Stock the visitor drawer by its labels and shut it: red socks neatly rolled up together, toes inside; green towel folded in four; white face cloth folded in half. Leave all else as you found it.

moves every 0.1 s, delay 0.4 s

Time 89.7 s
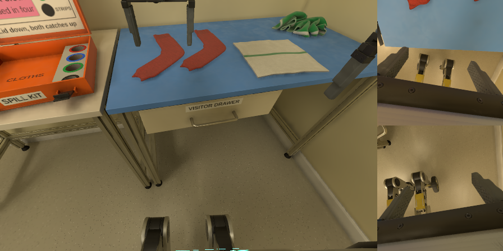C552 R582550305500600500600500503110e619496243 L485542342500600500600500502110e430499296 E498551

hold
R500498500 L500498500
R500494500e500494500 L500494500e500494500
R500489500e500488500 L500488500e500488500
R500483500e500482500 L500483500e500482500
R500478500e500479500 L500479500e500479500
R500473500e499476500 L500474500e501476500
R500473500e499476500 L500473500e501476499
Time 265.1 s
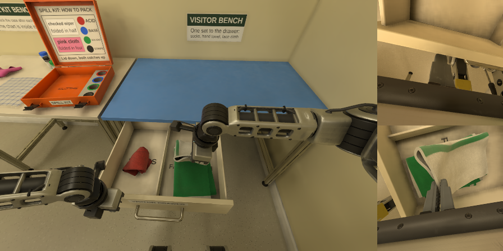C549 R503620313479597510506491599004e584559293 L437641280500600500600500494000e377554258 E500548

R498532487497500501500
R499529490497500500500
R499525493
R499516497
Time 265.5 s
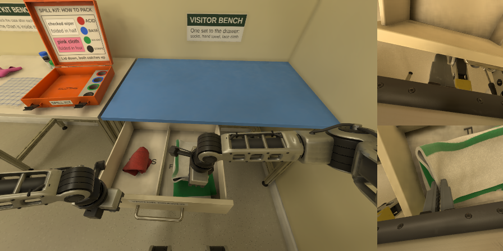C549 R501637302480598505506496600004e582568290 L437641280500600500600500494000e377554258 E500548

R499506498
hold
hold
hold
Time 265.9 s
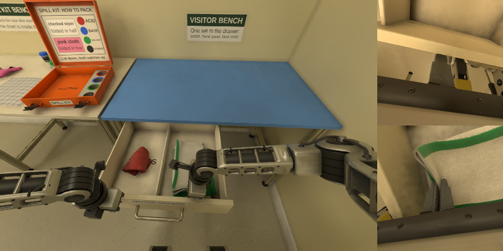C549 R500651297479598501506500600004e579575286 L437641280500600500600500494000e377554258 E500548

hold
R500500501500500500522
hold
R500499502
R500495503
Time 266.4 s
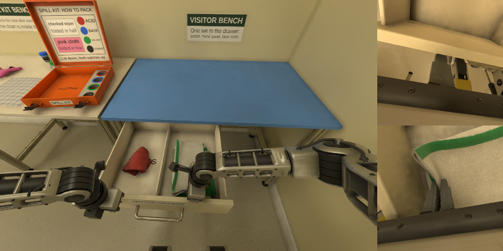C549 R500651297479598501506500600004e579575286 L437641280500600500600500494000e377554258 E500548

R501477506
R502458508
R504448508
R507448506500500500503e512473511
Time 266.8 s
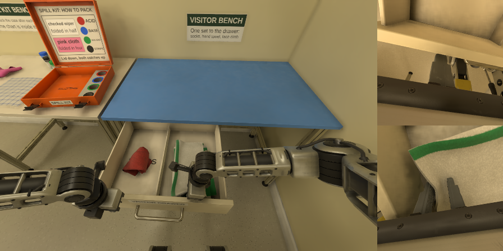C549 R500651298479598501506500600026e579575286 L437641280500600500600500494000e377554258 E500548

R512451506502500500500
R518454506504500500509
R527460507507499500500
R534465509510499501508
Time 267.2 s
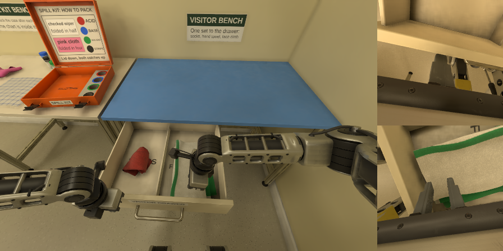C549 R501631301479598502506500600026e584565290 L437641280500600500600500494000e377554258 E500548

R540469509512500501500
R544471509513500501508
R545472509514500500500
R545472510514500500509
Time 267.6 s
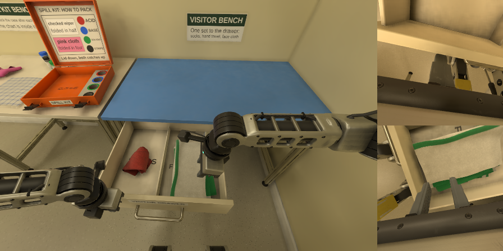C549 R512613304478597512506489599043e596555288 L437641280500600500600500494000e377554258 E500548

R545471510514499501500
R542473509513499501500
R527483505508500500500
hold
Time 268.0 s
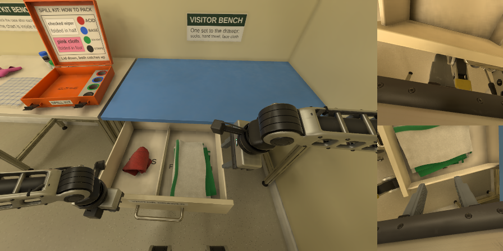C549 R529602307477593529506472596060e609548278 L437641280500600500600500494000e376554258 E500548

hold
R500501500500500500500
R500500500
R500500500 L500500502
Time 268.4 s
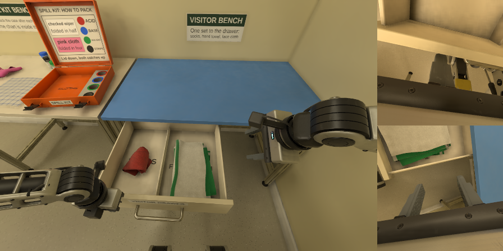C549 R543593310476588542506458591060e622541260 L437641280500600500600500494000e376554258 E500548

L501500512501500500500
L501500524502500500500
L502500531503500499500
L501500539505500499500
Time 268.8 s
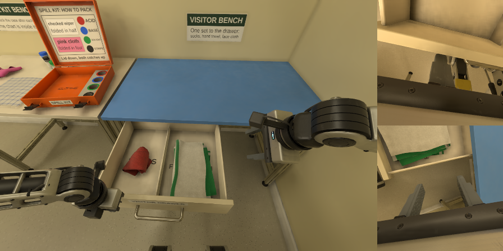C549 R543593310476588542506458591060e622541259 L437641280500600500600500494000e376554258 E500548

L502500546507500500500
L502500553510500500500e510502518
L502499557511500500500e511501519
L502499557511500499500e512502518
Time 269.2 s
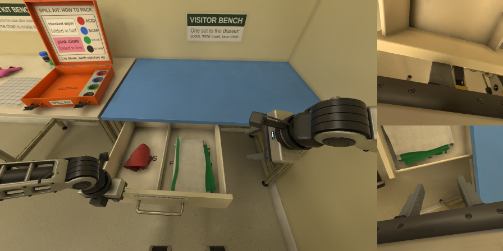C549 R543593310477588542506458591060e622541259 L438641292501600504600499494000e379555262 E500548

L502499557511500499500
L503499556512500500500
L503499556512500500500
L503499555511500499500
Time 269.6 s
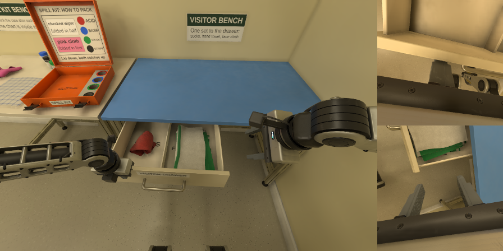C549 R543593310477588542506458591060e622541259 L439641314501598518600500494000e383556270 E500548

L503498555511500499500
L503498554511500500500e519504518
L503498552510500500500e520503518
L502499547509500499500e520504516
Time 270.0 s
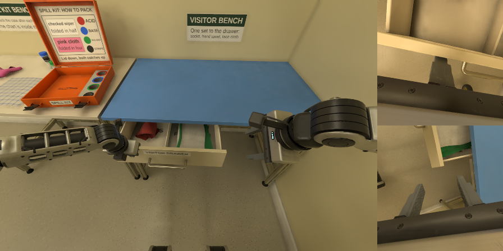C549 R543593310477588542506458591060e622541259 L441641335502595531600500494000e388558275 E500548

L502499536508500499500
L501499526506500500500
L501500521505500500500
L501500520504500500500
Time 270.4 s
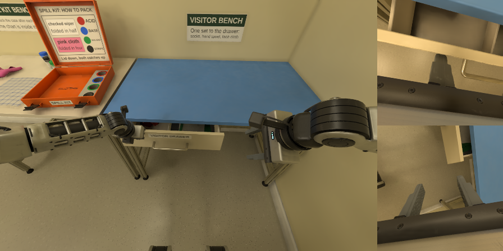C549 R543593310477588542506458591060e622541259 L442641357503590544600500494000e396561282 E500548

L501500513
L500500504501500500500
hold
L500499503
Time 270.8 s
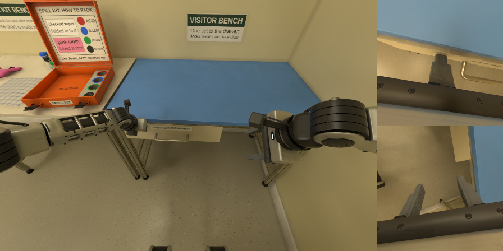C549 R543593310477588542506458591060e622541259 L443641368503586552600500494000e403563286 E500548

hold
L500499502
L499494488
L498487470501500500510
L497484456500501500509
L497480455501502500524e468487476
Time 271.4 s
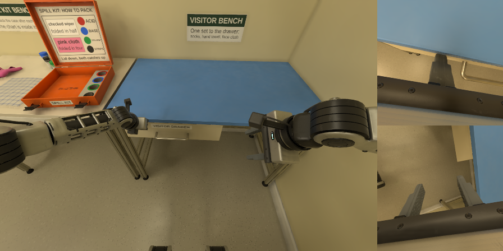C549 R543593310476588542506458591060e622541259 L443641370503585552600500494000e404563287 E500548

L496476458501504500500
L495471461501505500532
L494468463501506499500
L495468464501507499518
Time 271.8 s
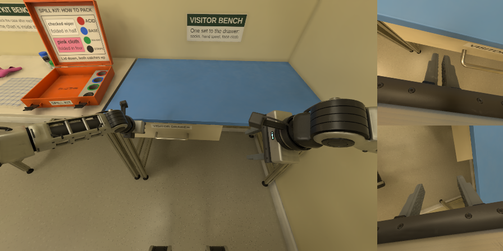C549 R543593310476588542506458591060e622541259 L442636360504584553600500493008e395561281 E500548

L494468464501507500500
L495468465502507500500
L497478475501505500500
L499492489
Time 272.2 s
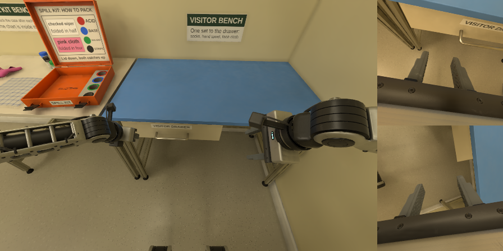C549 R543593310476588542506458591060e622541259 L440624343508583555599500486042e383554270 E500548

L500500498
hold
hold
hold
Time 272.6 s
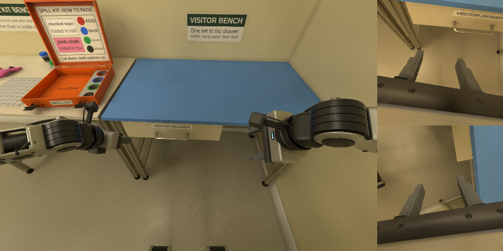C549 R543593310476588542506458591060e622541259 L438611330513581557597500477060e375546258 E500548

hold
hold
hold
hold
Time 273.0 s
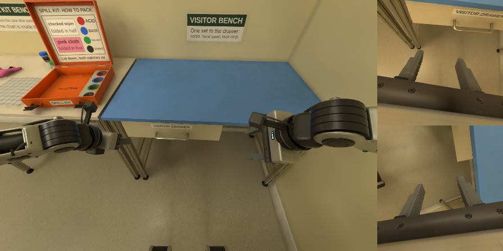C549 R543593310477588542506458591060e622541259 L438611329513582556597500477060e375546258 E500548

hold
hold
hold
hold
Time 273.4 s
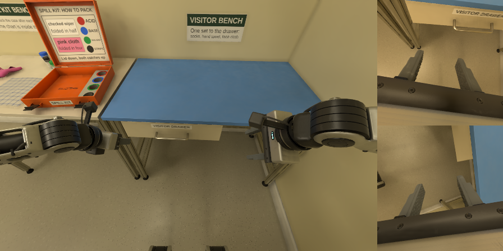C549 R543593310476588542506458591060e622541259 L438611329513582556597500477060e375546258 E500548

hold
hold
hold
hold
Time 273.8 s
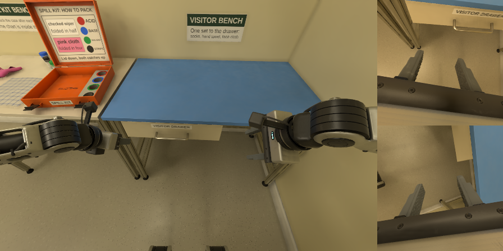C549 R543593310476588542506458591060e622541259 L438611329513582556597500477060e375546258 E500548

done
